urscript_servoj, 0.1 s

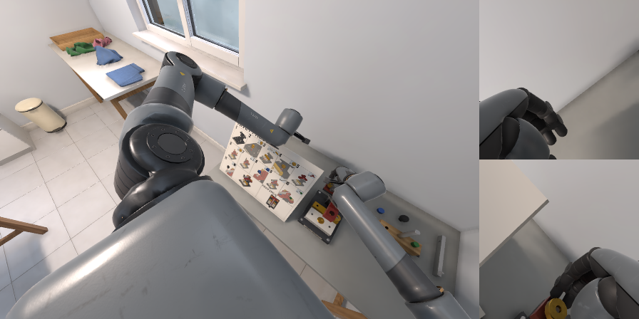R joints 43 26 -66 90 21 -58 51, 584 37 926, 0 -1 -100, 91 42 0, 23, tips 12 27 123, 25 68 124, 6 66 123, -13 40 62. L joints 58 75 -89 111 31 -64 91, 576 321 976, -7 18 -98, -94 -34 1, 35, tips 16 -21 124, 26 -72 125, 6 -73 125, -13 -40 67. Torso joints 790. Base. Head 50 55. Camera 96 55 1534, 37 44 -82, 77 -64 0
servoj([0.7491, 0.4620, -1.1593, 1.5635, 0.3734, -1.0078, 0.8964]) # right
rq_move(193) # right
set_thumb([0.012, 0.027, 0.123]) # right
set_index([0.025, 0.068, 0.124]) # right
set_middle([0.006, 0.066, 0.123]) # right
set_ring([-0.013, 0.040, 0.062]) # right
servoj([1.0176, 1.3079, -1.5582, 1.9364, 0.5497, -1.1107, 1.5854]) # left
rq_move(163) # left
set_thumb([0.016, -0.021, 0.124]) # left
set_index([0.026, -0.072, 0.125]) # left
set_middle([0.006, -0.073, 0.125]) # left
set_ring([-0.013, -0.040, 0.067]) # left
set_torso([0.790])
set_base([0.000, 0.000, 0.0000])
set_head([0.8773, 0.9593])

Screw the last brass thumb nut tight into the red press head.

servoj([0.8261, 0.5463, -1.1993, 1.5673, 0.6723, -0.8200, 0.5074]) # right
rq_move(195) # right
set_thumb([0.017, 0.030, 0.123]) # right
set_index([0.025, 0.066, 0.124]) # right
set_middle([0.006, 0.067, 0.124]) # right
set_ring([-0.013, 0.040, 0.067]) # right
servoj([1.0169, 1.3086, -1.5583, 1.9357, 0.5495, -1.1087, 1.5852]) # left
rq_move(164) # left
set_thumb([0.017, -0.022, 0.124]) # left
set_base([0.000, 0.000, 0.0005])
